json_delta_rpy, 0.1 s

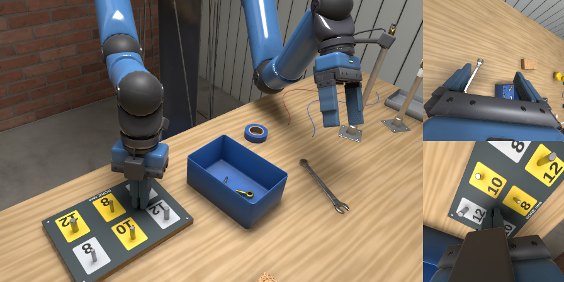R 724 -64 30, 17 -4 -98, -20 -98 0, 6. L 661 327 190, 63 12 -77, 54 -78 32, 94. Camera 1185 14 548, -78 9 -62, 6 100 7

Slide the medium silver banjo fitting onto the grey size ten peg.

{"right": {"position": {"x": 0.0, "y": 0.1, "z": 0.0}, "rotation": {"roll": 0.0, "pitch": 0.0, "yaw": 0.3}, "grip": 0.00}, "left": {"position": {"x": 0.0, "y": 0.1, "z": 0.0}}}
